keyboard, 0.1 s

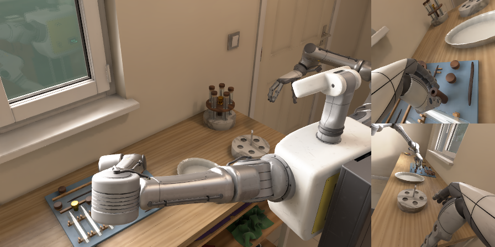R 458 774 1408, -12 93 -35, -97 -18 -16, 104, tips 9 -10 133, 25 112 135, 6 113 135, -11 113 131. L -201 892 930, 0 100 0, -17 0 -99, 16, tips 16 -33 134, 26 -65 136, 7 -65 135, -11 -45 63. Base. Camera 1799, 0 54 84, 100 1 0

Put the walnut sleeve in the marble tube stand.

L> d3 r23 w2 x15
